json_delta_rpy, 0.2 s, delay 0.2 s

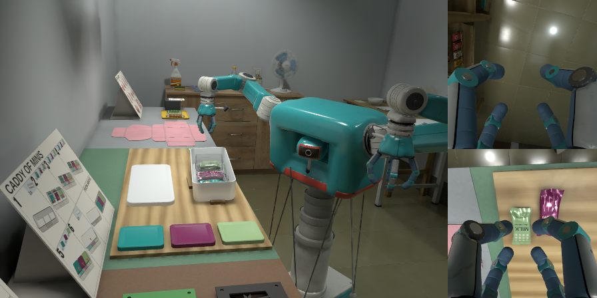R 252 -497 895, 0 0 -100, 96 28 0, 34, tips 0 -24 123, 24 0 123, 0 24 123, -24 0 123. L 335 443 989, -1 0 -100, -85 -52 0, 57, tips 0 35 123, 35 0 123, 0 -35 123, -35 0 123. Base. Camera 1209 865 1323, -59 -75 -30, -80 60 5

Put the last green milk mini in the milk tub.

{"right": {"position": {"x": -4.2, "y": 2.2, "z": -29.7}, "rotation": {"roll": -0.3, "pitch": 0.1, "yaw": -0.2}, "grip": 0.13, "thumb": {"thumb_x": 0.0, "thumb_y": 4.4, "thumb_z": 0.1}, "index": {"index_x": -4.0, "index_y": 0.0, "index_z": 0.1}, "middle": {"middle_x": 0.0, "middle_y": -3.7, "middle_z": 0.2}, "ring": {"ring_x": 4.1, "ring_y": 0.0, "ring_z": 0.1}}}
